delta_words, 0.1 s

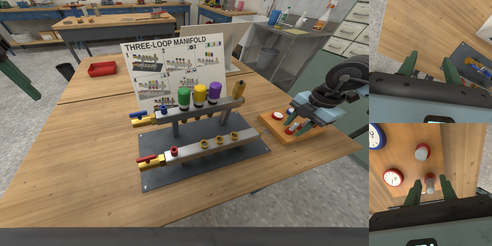R 401 351 286, 0 100 0, 32 0 -95, 40. L -329 145 188, 0 100 0, 82 0 57, 56. Base. Head 0 49. Camera 407, 0 75 66, 100 0 0

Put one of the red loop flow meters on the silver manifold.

R down 11 tipaway 0 L right 0 B500500500
